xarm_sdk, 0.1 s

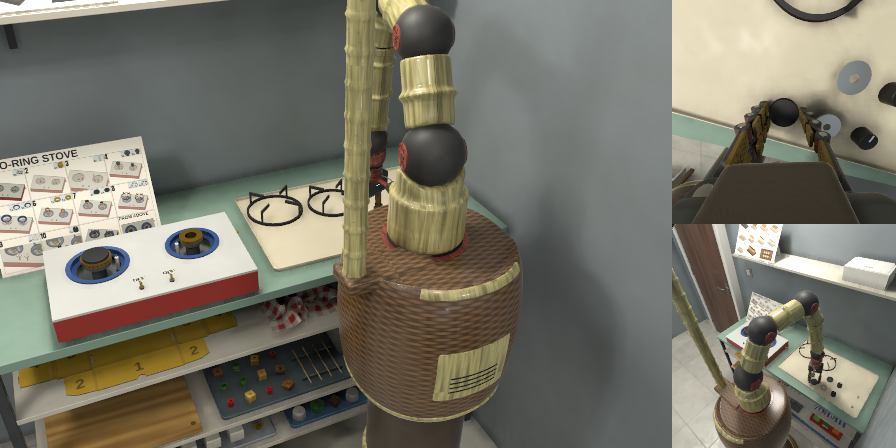R 464 -91 33, -1 0 -100, 35 -94 0, 48. Base. Camera -943 639 1079, 76 -34 -55, -40 -92 1
arm.set_servo_cartesian([464.1, -90.7, 32.6, -179.8, 0.6, 20.4])
arm.set_gripper_position(307)
base.move(0.0, 0.0, 0.0)

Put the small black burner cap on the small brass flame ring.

arm.set_servo_cartesian([464.4, -88.9, 47.9, -179.9, 0.0, 20.4])
arm.set_gripper_position(246)
base.move(0.1, 0.1, 0.0)
